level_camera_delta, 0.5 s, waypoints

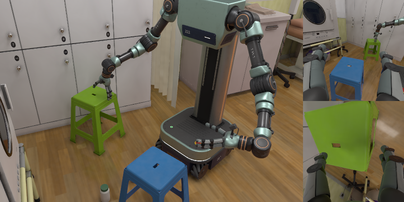R -327 937 1617, -28 95 16, 79 32 -52, 126, tips 0 -75 146, 12 74 147, -12 74 147. L 250 725 907, -90 7 42, 43 3 90, 126, tips 0 75 145, 12 -74 147, -12 -74 147. Camera 1391, 1 53 85, 100 -3 0

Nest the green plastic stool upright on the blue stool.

R499504500501499498500 L500500500500500500500
